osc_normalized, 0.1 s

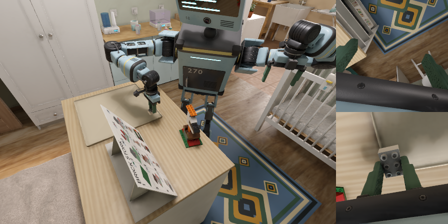R 389 -252 919, 0 0 -100, -68 -73 0, 31. L 338 339 1185, 0 0 -100, 0 100 0, 110. Base. Camera 1100 17 1583, -72 -18 -67, -25 97 2

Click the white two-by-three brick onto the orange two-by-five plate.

[0.025, 0.089, 0.104, 0.001, 0.004, 0.150, 1.00, 0.000, 0.000, 0.000, 0.000, 0.000, 0.000, -1.00, 0.000, 0.000, 0.000]
